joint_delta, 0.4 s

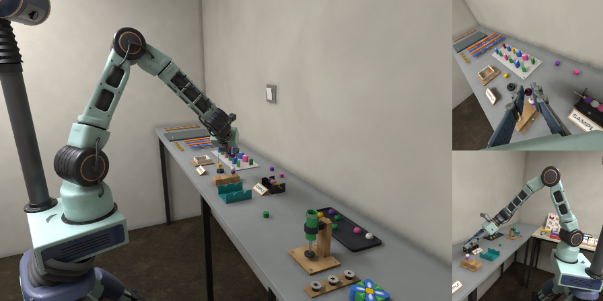R joints -20 27 -31 116 96 45 57, 620 90 135, 59 49 -64, 64 -77 1, 19. Torso joints 320. Base. Camera -106 -868 516, 56 77 -30, 80 -59 -3

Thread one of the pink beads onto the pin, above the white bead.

R515543519518573512418494 B500500500
